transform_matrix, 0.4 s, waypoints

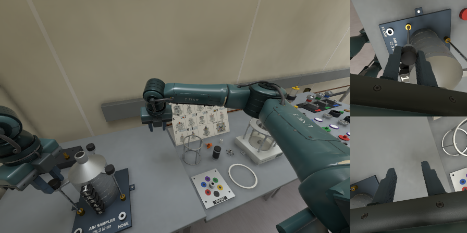R 545 -106 222, 34 -5 -94, -16 -99 -1, 42. L 411 223 217, 0 0 -100, 91 -42 0, 24. Base. Camera 112 -30 574, 78 -28 -56, -34 -94 0
right matrix: 0.926 -0.162 0.342 0.545 -0.154 -0.987 -0.051 -0.106 0.346 -0.005 -0.938 0.222; gripper: 0.042
left matrix: 0.418 0.909 0.005 0.411 0.909 -0.418 0.000 0.223 0.002 0.005 -1.000 0.217; gripper: 0.024
base: 0.000 0.000 0.000

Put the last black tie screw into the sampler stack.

right matrix: 0.926 -0.162 0.341 0.546 -0.154 -0.987 -0.051 -0.106 0.345 -0.005 -0.939 0.222
left matrix: 0.913 0.408 0.005 0.411 0.408 -0.913 -0.003 0.223 0.003 0.005 -1.000 0.216; gripper: 0.014
